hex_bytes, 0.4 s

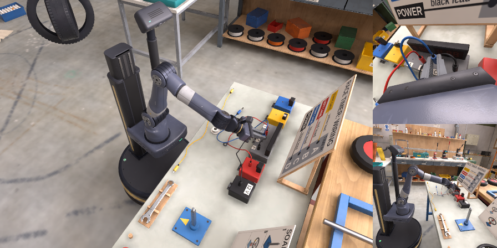R 312 968 786, 87 50 -2, -2 0 -100, 12. Base. Camera 1059, -3 74 67, 100 4 0

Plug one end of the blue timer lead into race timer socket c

7CC801820800800800FFF800800800
